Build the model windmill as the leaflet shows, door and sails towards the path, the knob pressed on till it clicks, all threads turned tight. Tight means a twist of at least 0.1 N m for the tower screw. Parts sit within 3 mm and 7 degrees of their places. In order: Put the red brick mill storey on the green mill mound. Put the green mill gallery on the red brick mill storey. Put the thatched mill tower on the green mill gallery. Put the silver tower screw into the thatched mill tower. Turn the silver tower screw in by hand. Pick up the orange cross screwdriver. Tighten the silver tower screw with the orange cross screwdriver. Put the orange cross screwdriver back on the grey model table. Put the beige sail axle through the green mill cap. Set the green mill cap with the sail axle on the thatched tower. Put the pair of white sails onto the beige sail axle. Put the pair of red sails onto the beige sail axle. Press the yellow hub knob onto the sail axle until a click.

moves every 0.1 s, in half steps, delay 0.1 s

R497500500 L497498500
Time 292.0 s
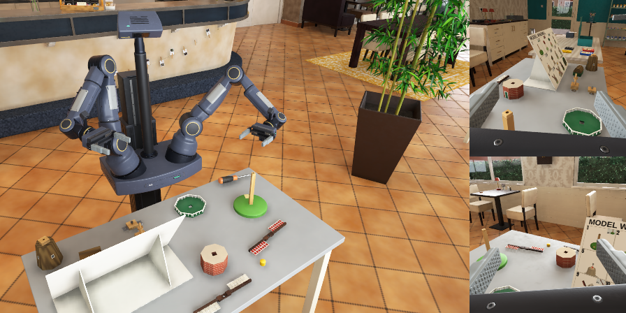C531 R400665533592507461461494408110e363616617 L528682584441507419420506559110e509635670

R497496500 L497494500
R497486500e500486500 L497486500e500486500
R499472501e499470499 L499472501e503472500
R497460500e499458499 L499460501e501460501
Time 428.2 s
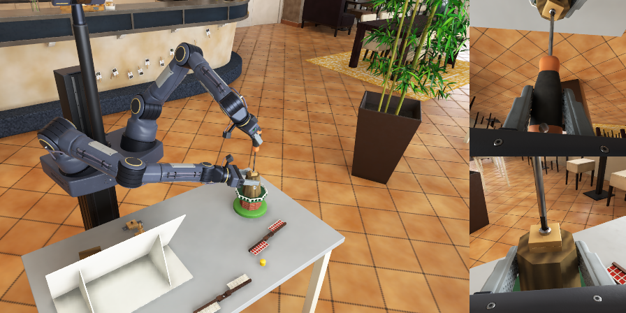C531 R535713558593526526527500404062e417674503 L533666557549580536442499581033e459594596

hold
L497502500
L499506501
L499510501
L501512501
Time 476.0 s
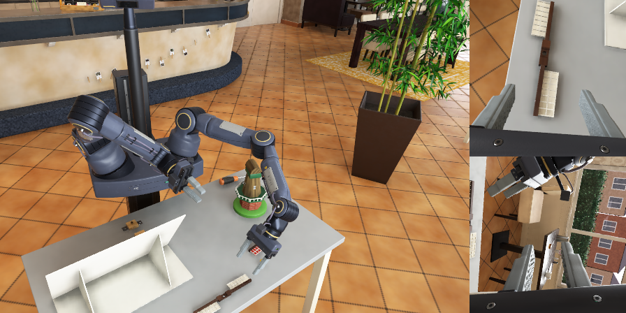C531 R482680478571528436533406496030e399607479 L521731449448579468438491578073e536663542

L480524483484504502500e493518490
L491512494
L496502499
hold
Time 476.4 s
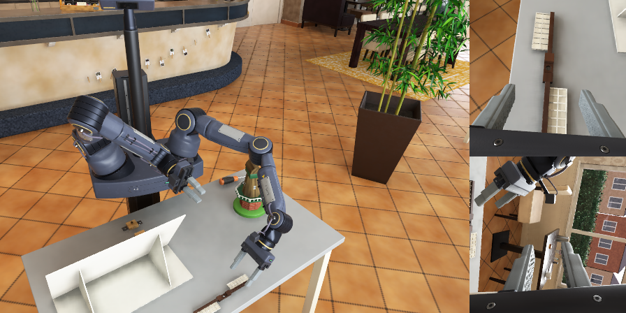C531 R482680479571528436534406496030e399607479 L517738445445574461441500581073e535667541

hold
L499498501500500500467
hold
hold
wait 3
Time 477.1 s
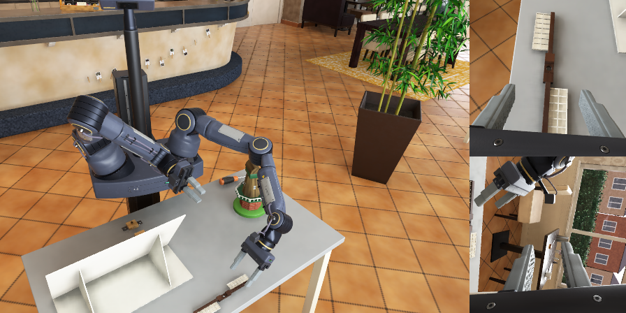C531 R482680478571528436533406496030e399607479 L517738445445574461441499581073e534668540

hold
hold
hold
hold
L491506497
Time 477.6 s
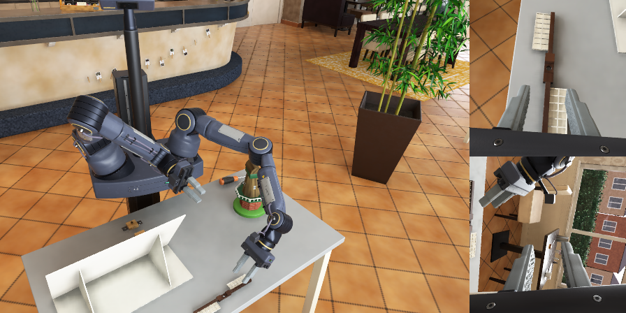C531 R482680478571528436533406496030e399607479 L517738445445574461441499581040e534668540

L484516493
L476528488e486534486
L472534483499500499500e483538480
L467538479e479534476
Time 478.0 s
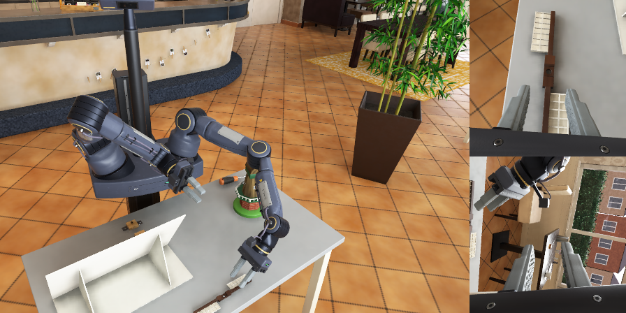C531 R482679479571528436533406496030e399607479 L513742442445574461441499581040e533671539

L470536479
L474530483
L482520490
L489510497
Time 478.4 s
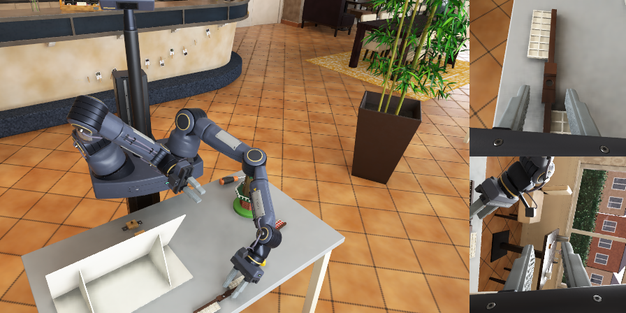C531 R482680478571528436533406496030e399607479 L508750438446574461442500581040e529677534

hold
hold
hold
L497498500501500499460
hold
